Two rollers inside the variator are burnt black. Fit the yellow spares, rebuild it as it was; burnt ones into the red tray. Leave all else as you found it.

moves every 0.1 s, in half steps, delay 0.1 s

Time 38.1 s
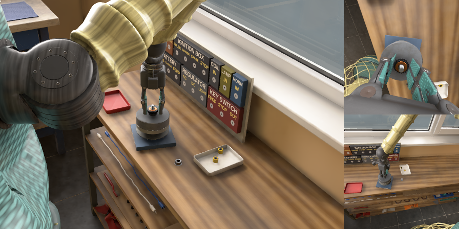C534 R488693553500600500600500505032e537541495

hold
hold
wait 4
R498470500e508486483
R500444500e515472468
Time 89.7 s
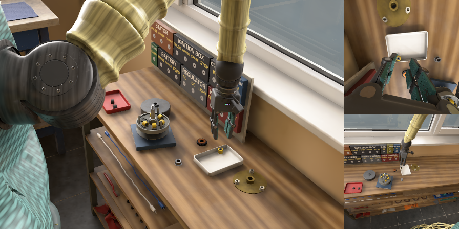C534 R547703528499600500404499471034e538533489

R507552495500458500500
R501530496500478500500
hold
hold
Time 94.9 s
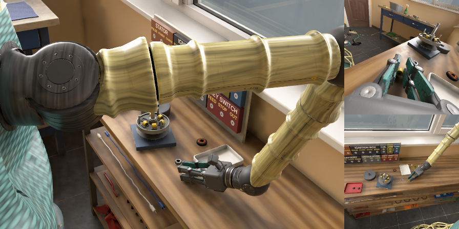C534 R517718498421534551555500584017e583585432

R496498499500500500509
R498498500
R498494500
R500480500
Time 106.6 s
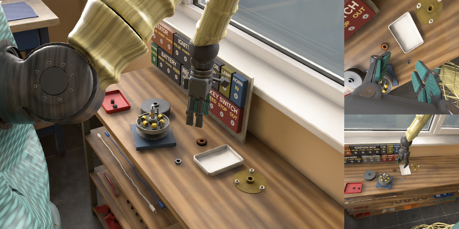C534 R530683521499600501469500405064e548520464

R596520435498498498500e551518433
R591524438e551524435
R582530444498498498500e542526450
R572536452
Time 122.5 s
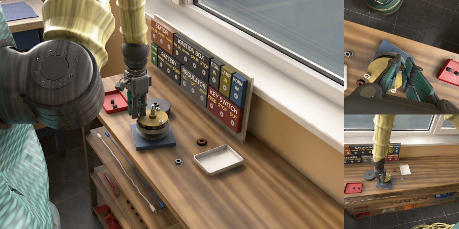C534 R475699553501600500450501587014e469526519

hold
hold
hold
R500500500
R500496500
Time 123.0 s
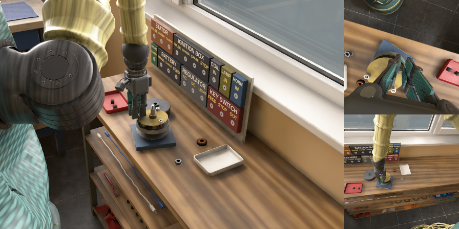C534 R475699553501600500450501587014e469526519

R500486500
R500472498500502502500
R501456494499506506500
R507446485496510511500
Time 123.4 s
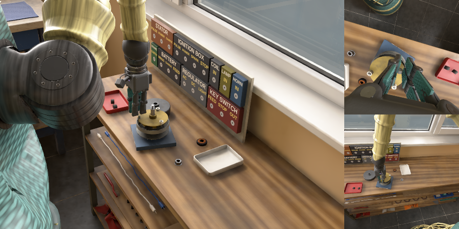C534 R475694553499600499452500588014e472521515

R521448470492514517500
R535456450489520522500
R550470429487528530500e635482441
R561482415488534538500e644496437
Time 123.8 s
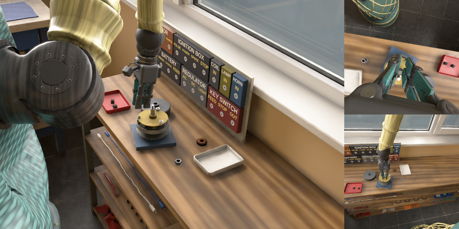C534 R482684543482598494466500594014e494514504

R564492410489538543500e652510430
R564498412490540545500e651524426
R562504413494540546500e644534422
R559506417499538545500e629542421
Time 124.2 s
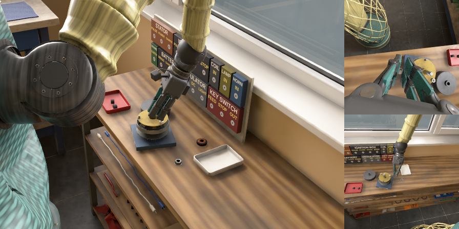C534 R497683523450587498495500600014e526518488

R555514424501538543500e613550432
R550524431504536540500e593560448
R546534440507532536500e588572453
R542542446507530532500e598584435
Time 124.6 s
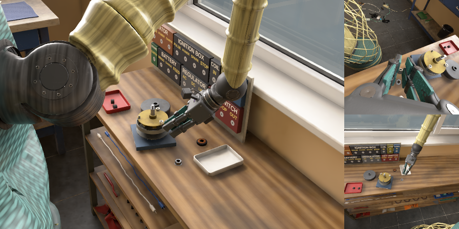C534 R508688508428568517522500597014e549531475

R537552453510528531500e606600418
R529560461510526529500
R521568470511526525500
R515574479511524523500
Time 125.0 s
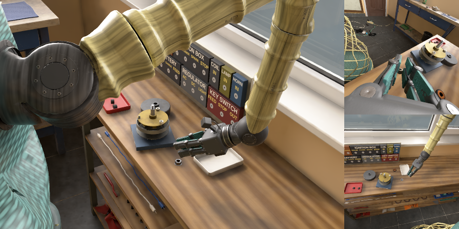C534 R515701500421549536542500591014e570555457

R509574486510522521500
R504572491509520516500
R501556496508514512500
R503536497
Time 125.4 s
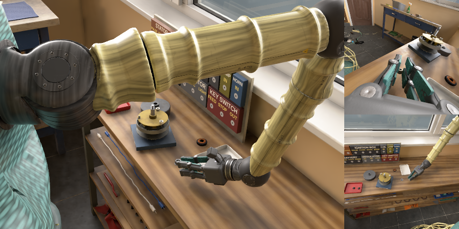C534 R516716498421534550554501584014e582581439

R500518500
hold
hold
hold
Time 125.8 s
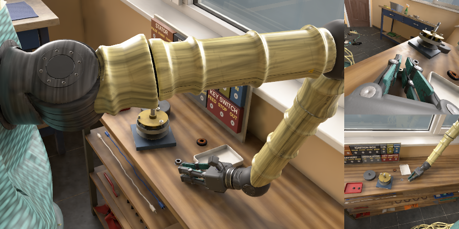C534 R517718498421534551554500584014e582584437

hold
hold
R494498501
R494498501
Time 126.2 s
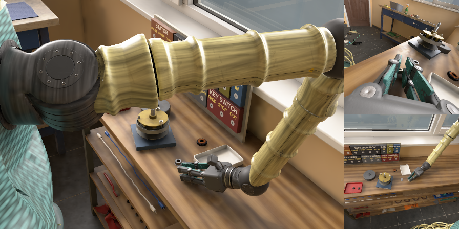C534 R516718498421535551554500584014e582584437

hold
hold
hold
R502502498
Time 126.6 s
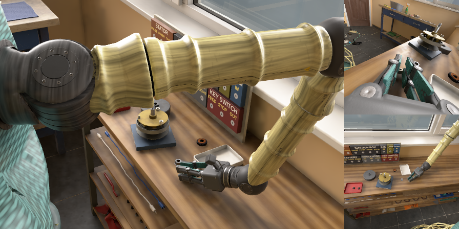C534 R515718498421535551554500584014e582584437

R502504498
R500504500
R498502500500502500508
R498500500
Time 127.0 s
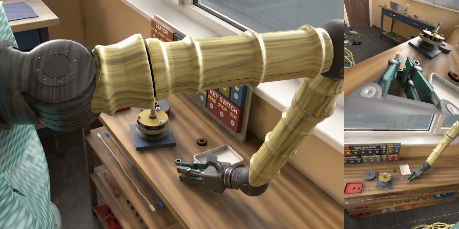C534 R516718498421534551555500584018e583585436

hold
R496498499
R496494499500498498500
R496480499500496498500
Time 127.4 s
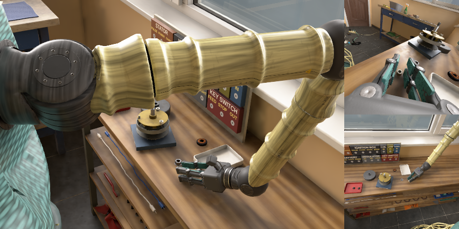C534 R516718498421535551554500584022e582584436

R498468502497490493500
R496474499489468477500e474422566
R494486499482444461500e459410587
R496492501482434451500e449412593
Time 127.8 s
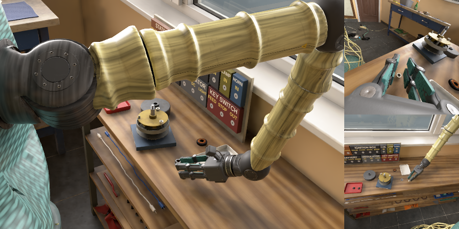C534 R516713497419550530534499594022e577569449

R498496500487432446512e437412601
R500494502495430446500e429418603
R499498504502432445500e418424607
R498498508509438451500e407428609
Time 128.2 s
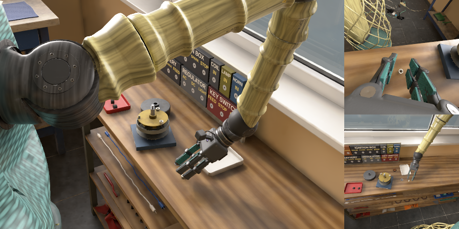C534 R516713498441580491484499599034e563551470

R499498506512442455500e394434612
R501498506516442456500
R503500507521440458500
R500500508527438459500
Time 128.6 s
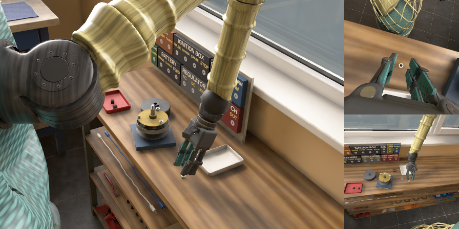C534 R516713499475595484443499582034e539538492

R500498510535436461500
R498498510533444468500
R496498507518468481500
hold
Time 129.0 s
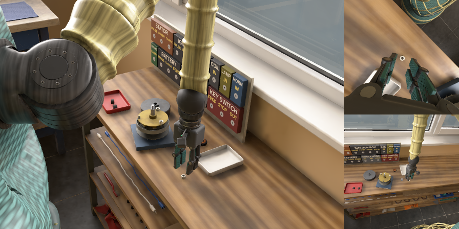C534 R516712502499600499417500556034e520534505

R500500498
hold
hold
hold
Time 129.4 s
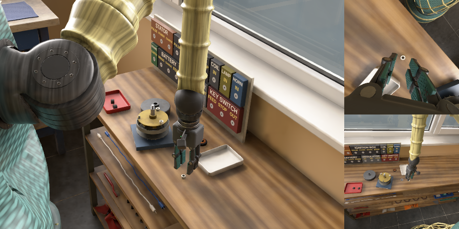C534 R516712502500600500416500555034e515534508

R500500500
R502502498
hold
hold
